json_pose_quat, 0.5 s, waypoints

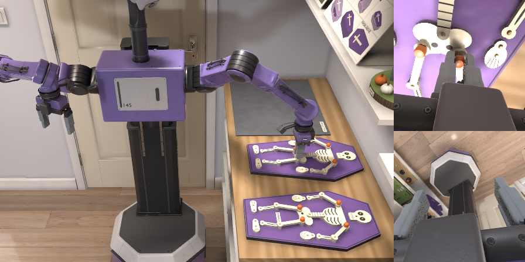R 343 -267 286, 0 0 -100, -38 -93 0, 94. L 223 618 56, 0 0 -100, 100 0 0, 14. Base. Camera 1558 216 1146, -81 0 -59, 0 100 -1
{"right": {"position": [0.343, -0.267, 0.286], "rotation": [0.000, 0.981, -0.193, 0.001], "gripper": 0.094}, "left": {"position": [0.223, 0.618, 0.056], "rotation": [0.001, -0.709, -0.705, -0.001], "gripper": 0.014}, "base": [0.000, 0.000, 0.000]}

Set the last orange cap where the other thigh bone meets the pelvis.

{"left": {"position": [0.223, 0.618, 0.048], "rotation": [0.002, -0.709, -0.706, -0.001], "gripper": 0.000}}
